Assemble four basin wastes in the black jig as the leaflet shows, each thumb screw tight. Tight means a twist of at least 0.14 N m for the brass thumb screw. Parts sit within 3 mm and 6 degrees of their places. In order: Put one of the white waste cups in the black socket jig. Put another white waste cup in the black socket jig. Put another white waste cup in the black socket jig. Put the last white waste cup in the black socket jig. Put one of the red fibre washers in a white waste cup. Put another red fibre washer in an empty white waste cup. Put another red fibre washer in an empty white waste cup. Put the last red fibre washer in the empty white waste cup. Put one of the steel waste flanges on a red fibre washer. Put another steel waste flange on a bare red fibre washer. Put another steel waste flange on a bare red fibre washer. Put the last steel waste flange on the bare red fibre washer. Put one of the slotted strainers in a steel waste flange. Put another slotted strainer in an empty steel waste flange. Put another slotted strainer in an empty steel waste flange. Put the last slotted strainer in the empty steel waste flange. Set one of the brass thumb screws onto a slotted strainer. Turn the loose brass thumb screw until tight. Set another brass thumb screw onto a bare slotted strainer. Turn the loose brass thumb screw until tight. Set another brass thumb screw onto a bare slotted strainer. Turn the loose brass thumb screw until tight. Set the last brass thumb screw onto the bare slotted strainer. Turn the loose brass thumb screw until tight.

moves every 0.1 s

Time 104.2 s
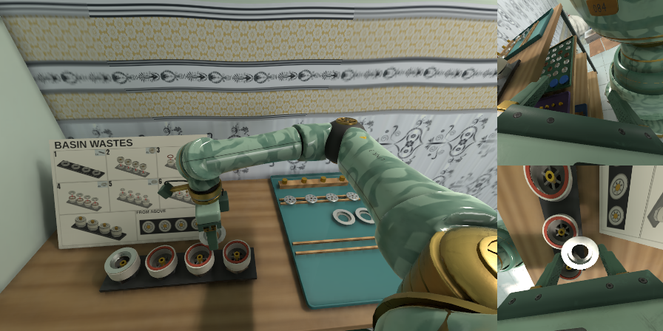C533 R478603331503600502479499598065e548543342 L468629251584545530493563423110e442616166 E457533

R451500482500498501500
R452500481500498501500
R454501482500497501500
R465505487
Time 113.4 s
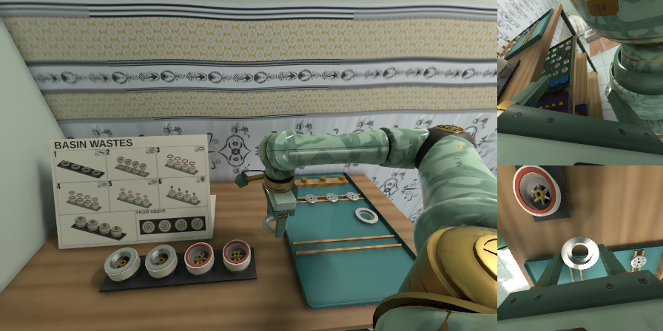C533 R521603339503600501482500598065e591542330 L468629251584545530493563423110e441616166 E457533

R452499482499498501500
R453499482499498501500
R453499481500498501500
R452499481500498501500
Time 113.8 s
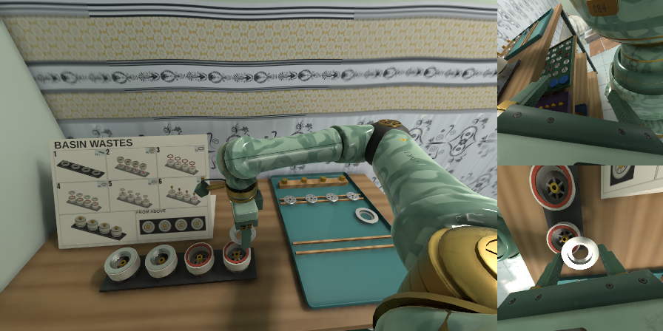C533 R497603331503600501479500598065e570543339 L468629251584545530493563423110e441616166 E457533

R452499481500497500500
R453500482500497500500
R455501483500498501500
R466505487
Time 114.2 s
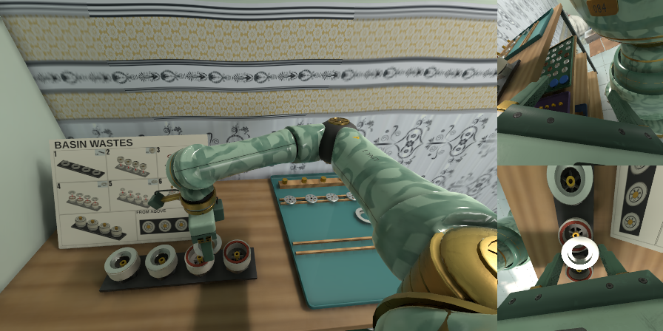C533 R477604324503600501475500597065e547543342 L468629251584545530493563423110e442616166 E457533

R479509491500499501500
R491507496
hold
hold
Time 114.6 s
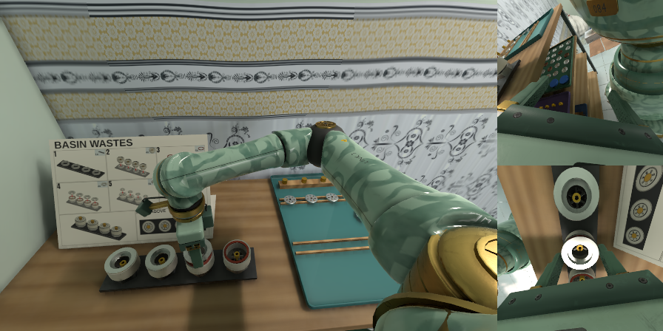C533 R473606322502600501475499597065e541545342 L468629251584545530493563423110e442616166 E457533

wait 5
R501500500
hold
hold
hold
hold
R500500499
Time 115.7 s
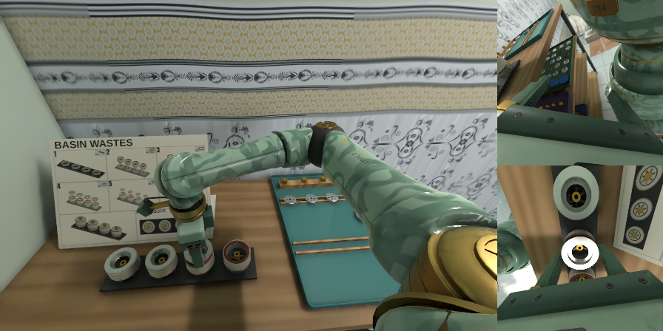C533 R473606323502600501475499597065e542545342 L468629251584545530493563423110e442616166 E457533

R500502499
R500504499
R500505499
R501505500
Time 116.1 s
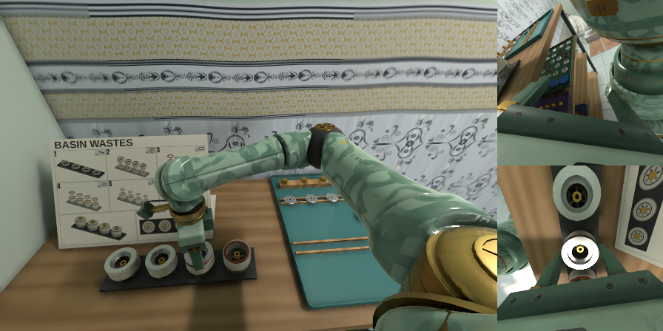C533 R473608322503600501475499597065e541546342 L468629251584545530493563423110e442616166 E457533

R501504500
R500502500
hold
hold
hold
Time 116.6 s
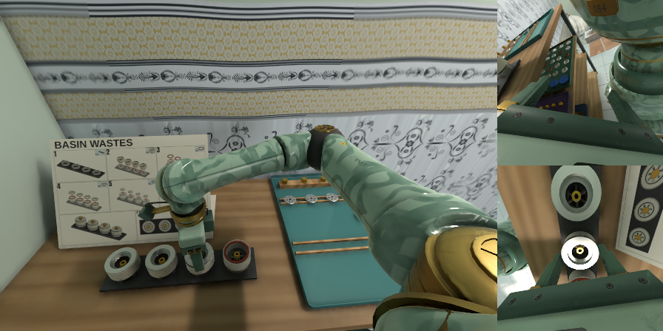C533 R473609322502600501475499597065e541547342 L468629251584545530493563423110e442616166 E457533

R501500499500500500510
hold
R500499500
hold
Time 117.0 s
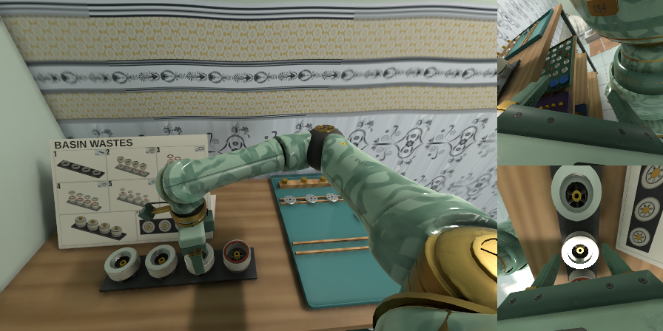C533 R473609322502600501475499597075e541547342 L468629251584545530493563423110e442616166 E457533

R502494500
R506484501
R516479505
R533485511500501500500
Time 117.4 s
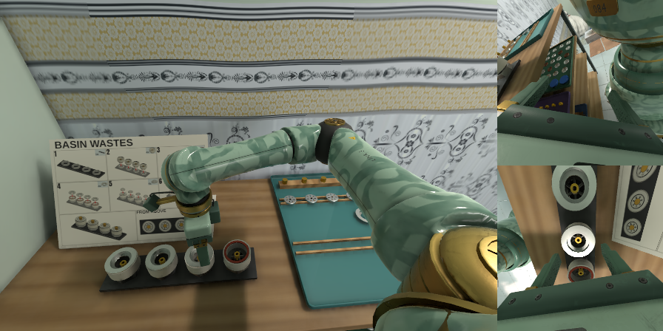C533 R479603324502600501475499597075e545544342 L468629251584545530493563423110e442616166 E457533

R546493515500502499500
R550498516500502499500
R550500517500502500500
R550500517500502500500
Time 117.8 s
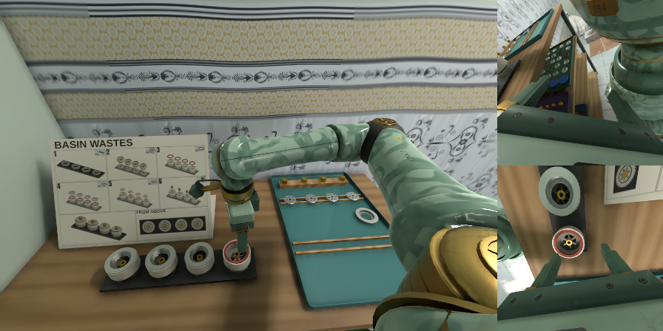C533 R500602331502600501478500598075e568543340 L468629251584545530493563423110e442616166 E457533

R551500516499502499500
R551500516499502499500
R551501517500502499500
R551502517501502499500
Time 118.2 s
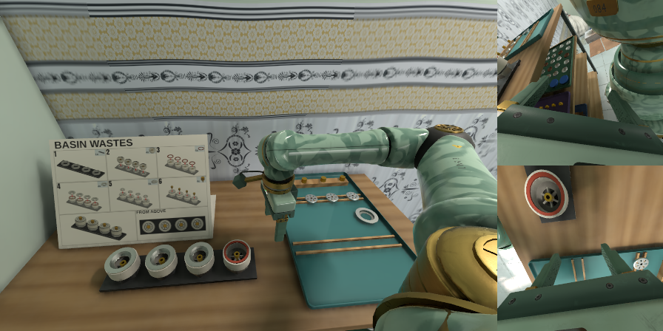C533 R522602338502600500481501598075e590542330 L468629251584545530493563423110e441616166 E457533

R550504517500502500500
R550507517500502500500
R550509516500502499500
R549510516500502499500
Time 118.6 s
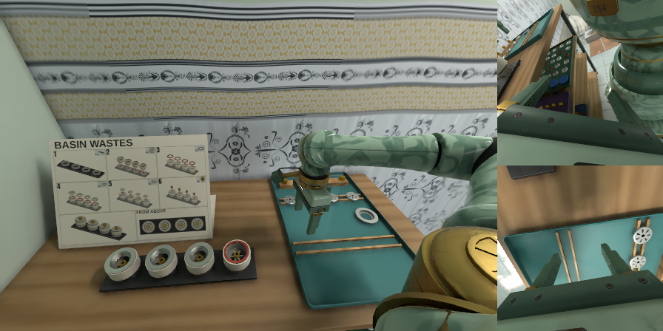C533 R544606344502600499484502599075e606541316 L468629251584545530493563423110e441616166 E457533

R549510517501502500500
R549509516501503500500e519499473
R549507516e516500476
R549505517500502500500e514501477
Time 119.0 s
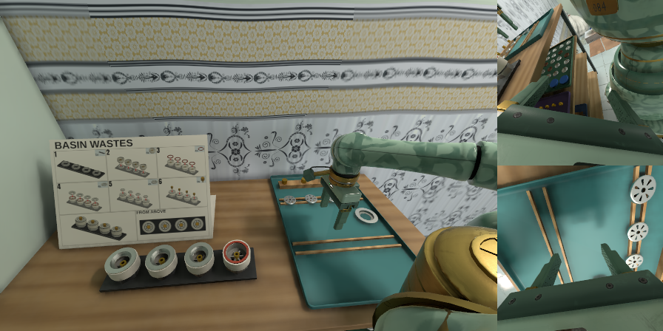C533 R565610351501600499487501599075e615540304 L468629251584545530493563423110e441616166 E457533

R550504516500502500500e511500480
R549504516500502499500e509501483
R549503517501502499500e506501488
R549503517501502500500e504503492
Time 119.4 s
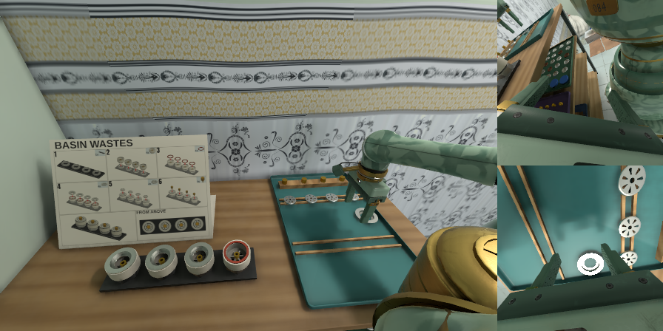C533 R584612357501600498490502599075e619540297 L468629251584545530493563423110e441616166 E457533

R543506514500502500500e502503496
R530510510e500503500
R516510506501501499500
R506505503
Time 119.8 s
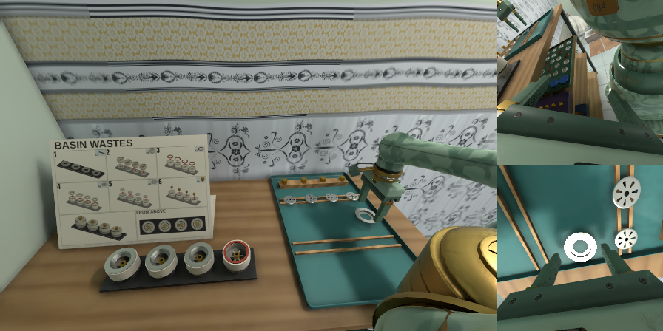C533 R599616361501600498492502600075e619542296 L468629251584545530493563423110e441616166 E457533

hold
hold
hold
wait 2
R499500499
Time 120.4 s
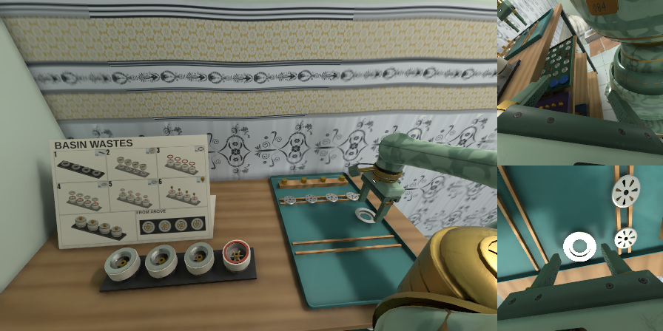C533 R599616362501600498492502600075e619542296 L468629251584545530493563423110e441616166 E457533

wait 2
R500499500
hold
R500500500
R500506500
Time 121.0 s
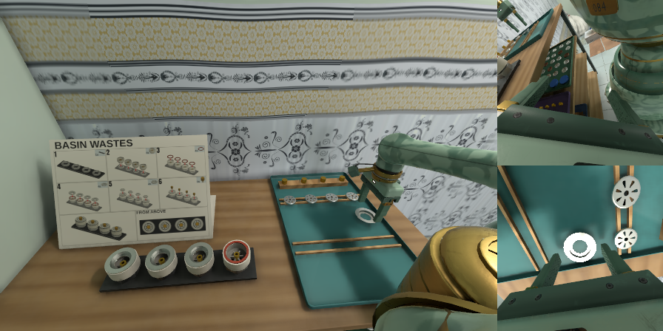C533 R598616362501600498492502600075e619542296 L468629251584545530493563423110e441616166 E457533

R500513500
R500514500
R500511500
R501506499
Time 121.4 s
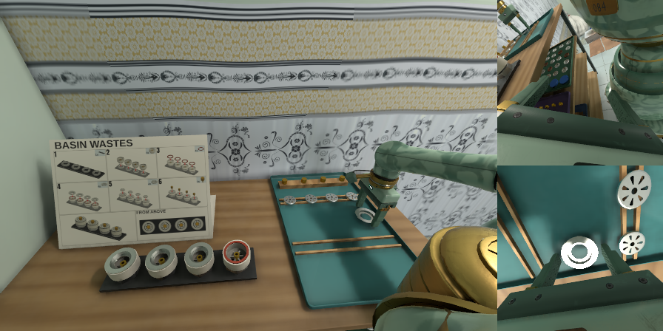C533 R598622362501600498492502600075e619542297 L468629251584545530493563423110e441616166 E457533

hold
hold
R500499500499500500485
hold
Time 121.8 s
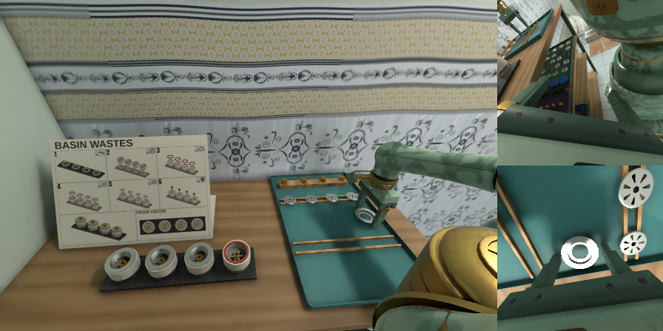C533 R599622362501600498492503600065e619542298 L468629251584545530493563423110e441616166 E457533

hold
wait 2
R500500500501500500494
hold
R500500500500500500500
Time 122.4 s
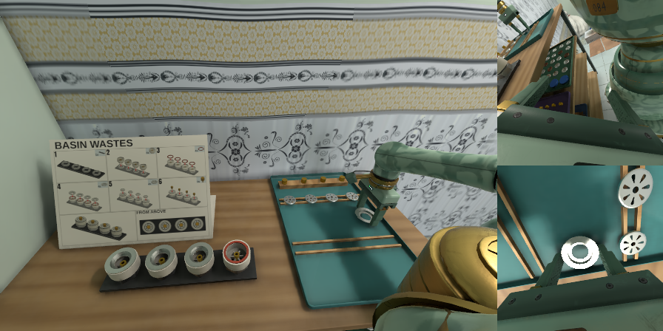C533 R599622362501600498492502600065e619542298 L468629251584545530493563423110e441616166 E457533

hold
R500499500
R499490499
R496479498
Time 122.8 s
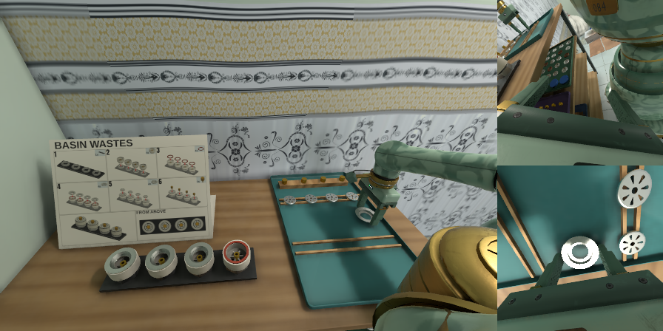C533 R598620362501600498492502600065e619542297 L468629251584545530493563423110e441616166 E457533

R482474492500499500500e503498494
R465475486500498500500e502498496
R455482483500498500500e499496502
R451491481499498500500e496496508
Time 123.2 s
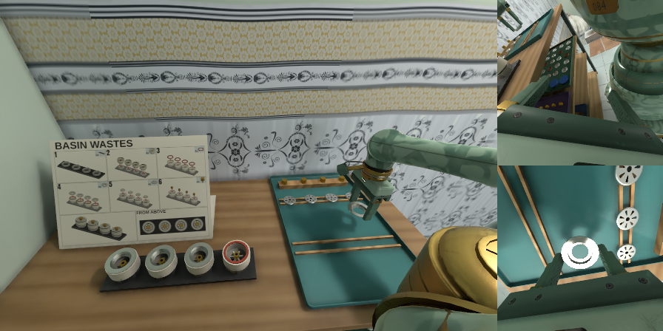C533 R585611357502600499490501599065e619540296 L468629251584545530493563423110e441616166 E457533

R449495480499497500500e493498514
R449496480500497501500e492499515
R449495479500497501500e490499519
R448495479e486501524
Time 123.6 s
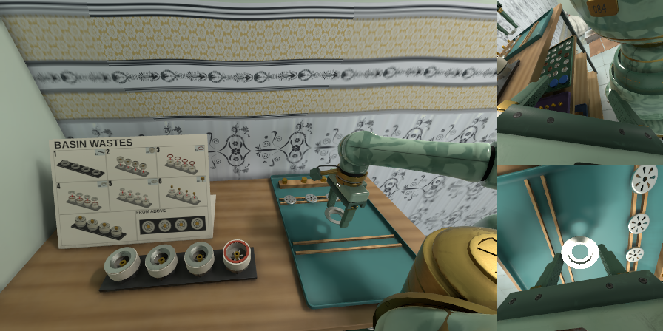C533 R564608349502600499486501599065e616539302 L468629251584545529493563423110e441616166 E457533

R448493480499498501500e483502527
R450493479499497501500
R450492480500497500500
R450493480500497500500
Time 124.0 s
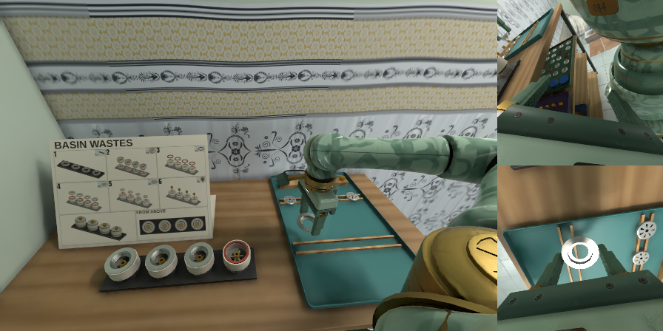C533 R541605341502600500482501598065e607541315 L468629251584545530493563423110e441616166 E457533

R449494480
R449495480499498501500
R450497480500497501500
R450499480500497501500
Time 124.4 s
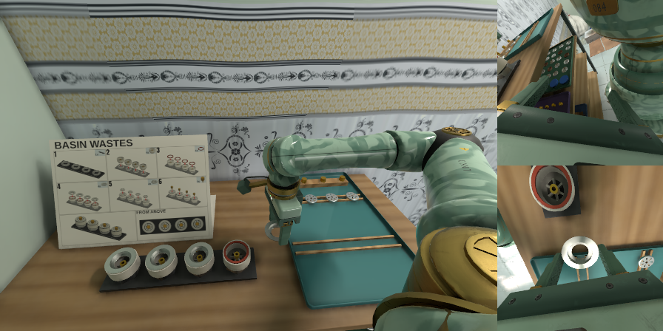C533 R519603333502600500479500598065e590543330 L468629251584545530493563423110e441616166 E457533

R450499480500497500500e448501527
R451500480500497500500
R462504485
R476509490500499501500
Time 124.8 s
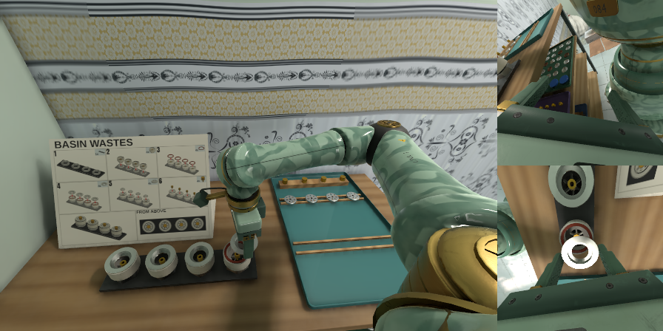C533 R499604325503600501475500597065e569544340 L469629251584545529493563423110e442616166 E457533

R489507495
hold
hold
R500499500
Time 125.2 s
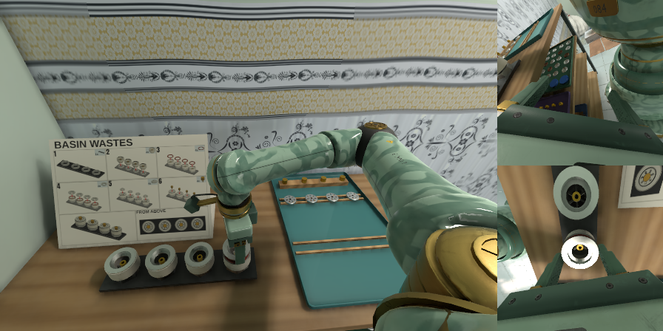C533 R496606324502600501475500597065e565545340 L468629251584545530493563423110e442616166 E457533

R500500500
R500501500499500500500
R501502500498500500500
R501503500
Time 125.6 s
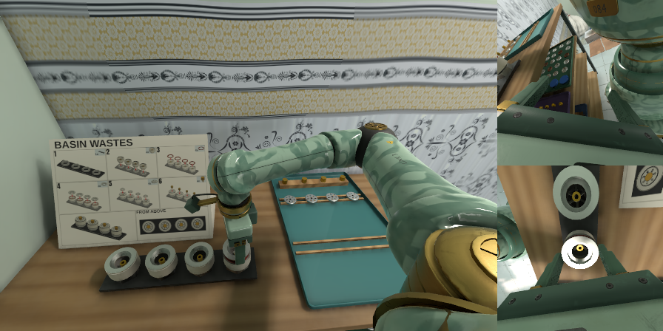C533 R496606324502600499475501597065e565546340 L468629251584545530493563423110e442616166 E457533

R500505500
R500506499
R500504499
R500502500
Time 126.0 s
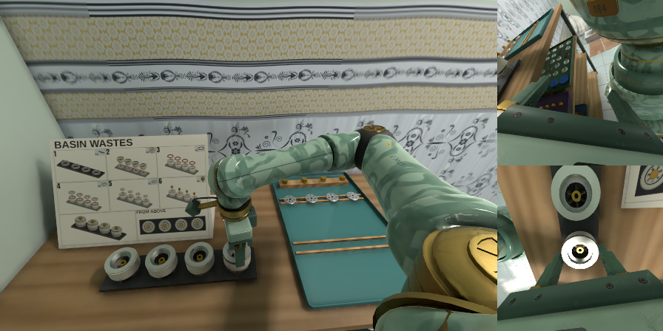C533 R496609324502600499475501597065e565547340 L468629251584545530493563423110e442616166 E457533

R500501500
hold
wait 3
R501500500500500499510
hold
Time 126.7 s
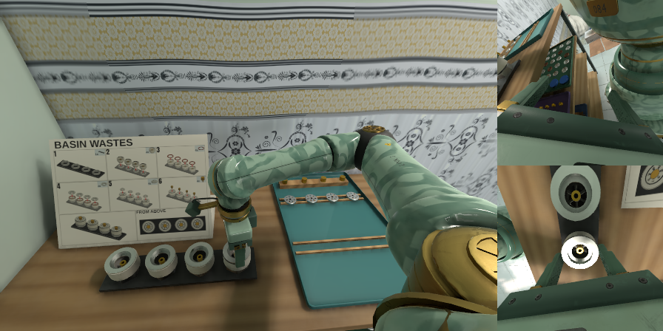C533 R496609324503600499475501597070e565547340 L468629251584545530493563423110e442616166 E457533

R500499500500500500500
hold
R501494501
R504484504
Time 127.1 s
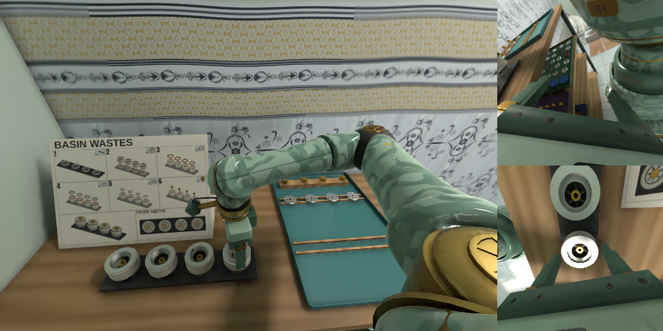C533 R496608324503600499475502597075e565546340 L468629251584545530493563423110e442616166 E457533

R510480513501501500500
R521486527501503500500
R529493538500504500500
R532497541500503500500
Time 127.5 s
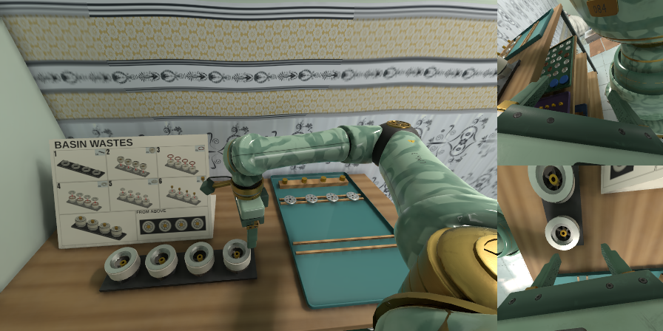C533 R504602335502600499478501598075e576543337 L468629251584545530493563423110e442616166 E457533

R532499542500503500477
R532500542501504500500
R532501542501504500500
R532502541501504499500
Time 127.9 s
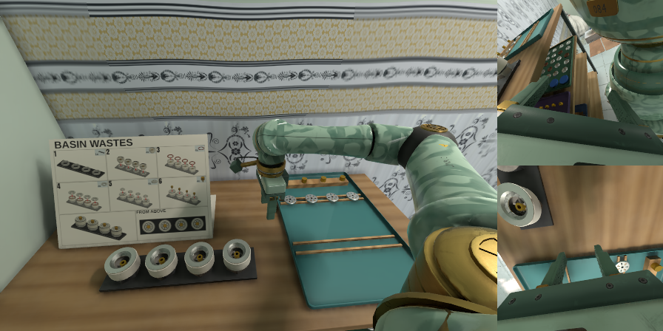C533 R517602351502600499483501598052e587543332 L468629251584545530493563423110e442616166 E457533

R531503541501504499500
R531505542501504500500
R530511540501503500500
R529518538501503500500
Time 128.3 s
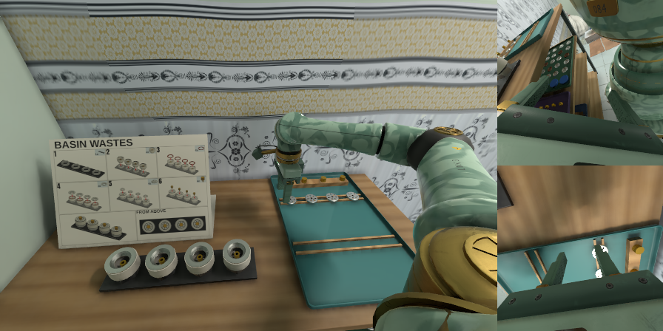C533 R532605371502600499489502599052e590544330 L468629251584545530493563423110e441616166 E457533

R524522532501503500500
R516521521501502500500
R508516511
R502508504
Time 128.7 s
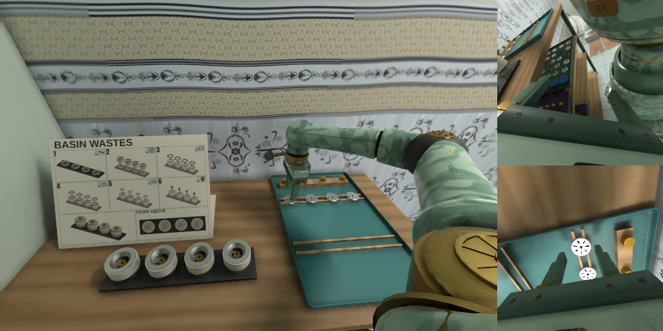C533 R540614380502600498491502600052e590546330 L468629251584545530493563423110e442616166 E457533

R500502501
hold
hold
R499507499
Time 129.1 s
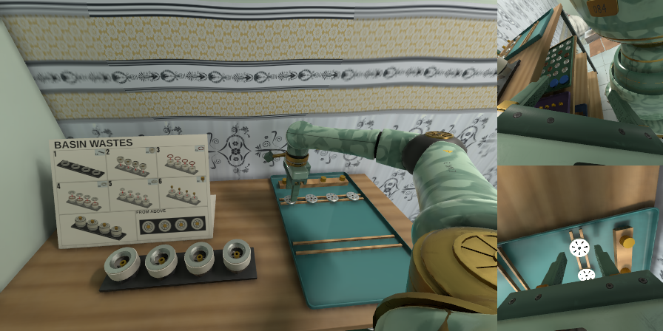C533 R541615381502600499491501600052e589546330 L468629251584545530493563423110e442616166 E457533

R499514499
R500514500
R500510500
R500505499
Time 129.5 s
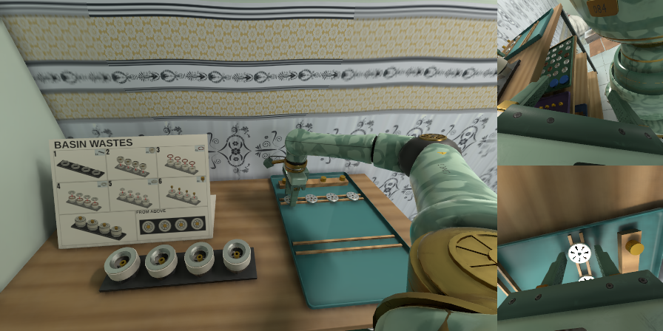C533 R540620380502600499491501600052e588547331 L468629251584545530493563423110e441616166 E457533

hold
hold
R500499500500500500485
hold
hold
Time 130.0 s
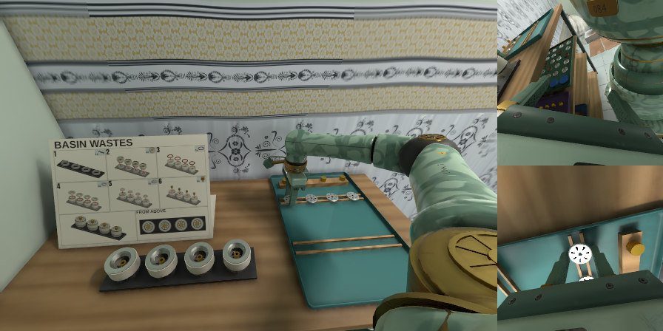C533 R540620381502600499491501600042e588547331 L468629251584545530493563423110e442616166 E457533

hold
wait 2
R500489499
R497477497
R487468489e501490500
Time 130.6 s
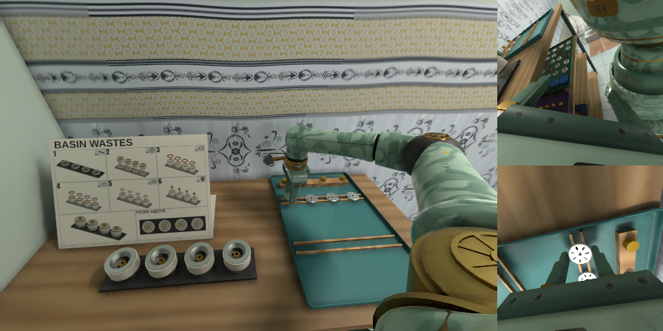C533 R540615380502600499491501600042e589546330 L468629251584545530493563423110e441616166 E457533

R475466482500499500500
R466473475
R461484471499498499500
R458491470499497500500
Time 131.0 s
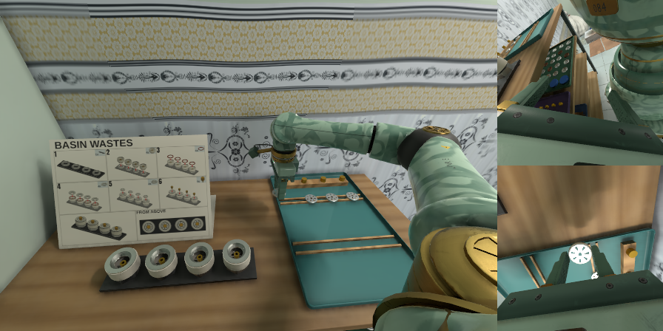C533 R526605371503600500490500599042e586544332 L468629251584545530493563423110e441616166 E457533

R456495469
R456498468500498500500
R456499469500498500500
R455499471499498500500e466498512
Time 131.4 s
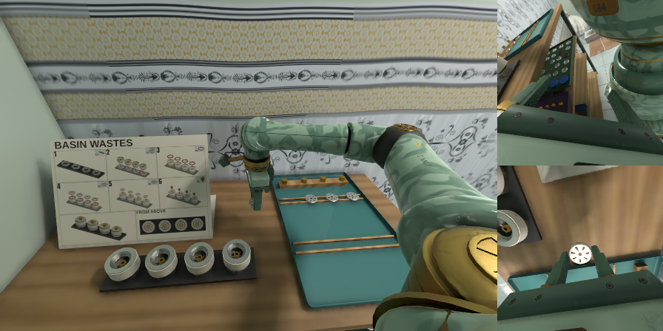C533 R507603358503600501487500599042e575545338 L468629251584545530493563423110e442616166 E457533

R455499472499497500500
R455499473
R454500473500498501500
R453500474500498501500
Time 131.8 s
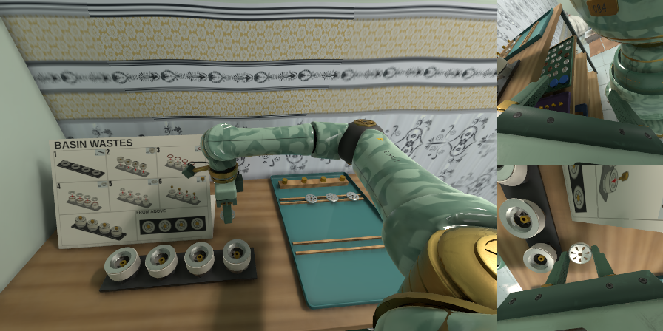C533 R489603348503600500484500599042e557544342 L468629251584545529493563423110e442616166 E457533

R453499475500498501500
R453499477500498501500
R453499477500497501500
R453500477
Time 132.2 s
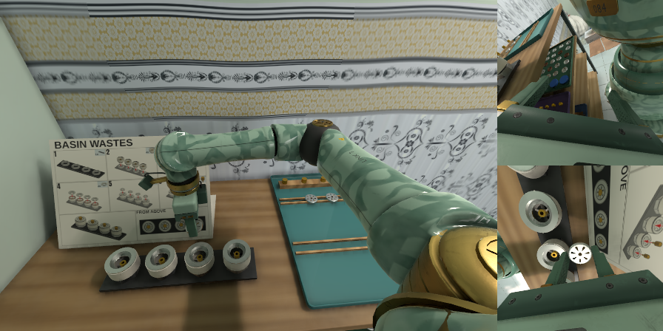C533 R465603336503600501480500598042e536544341 L468629251584545530493563423110e442616166 E457533

R453500477501498501500
R452499477501498501500
R452499477500498501500
R453500477500498501500
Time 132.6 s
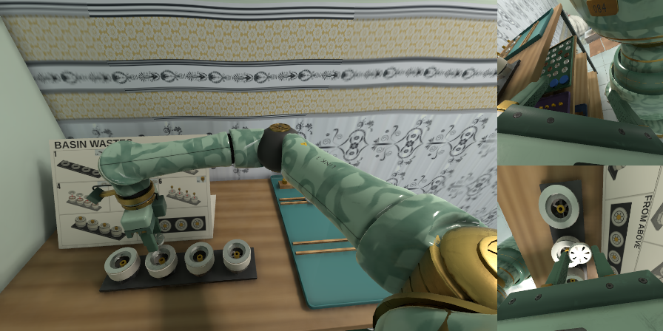C533 R444603327503600501477499597042e515544335 L468629251584545530493563423110e442616166 E457533

R455501478500498501500
R466505483500498501500
R479509490
R490507496
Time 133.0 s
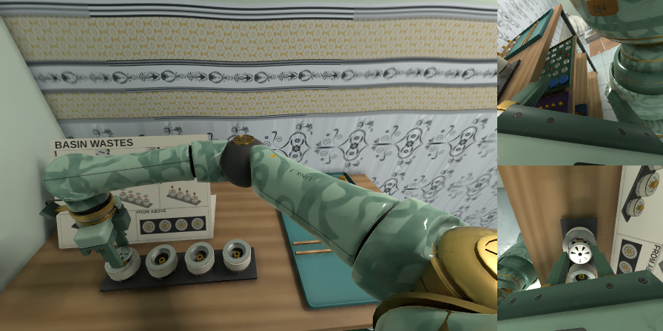C533 R430605320503600502475499597042e500546326 L468629251584545530493563423110e442616166 E457533

hold
hold
hold
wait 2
R501500500
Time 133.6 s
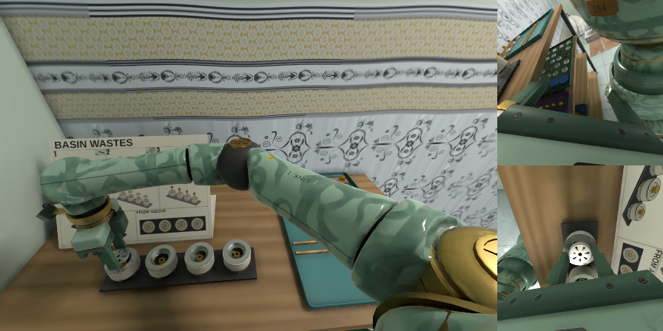C533 R428606319502600502475499597042e499547325 L468629251584545530493563423110e442616166 E457533

hold
hold
R501499500
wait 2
R501501500500500499500
R501502500499500499500
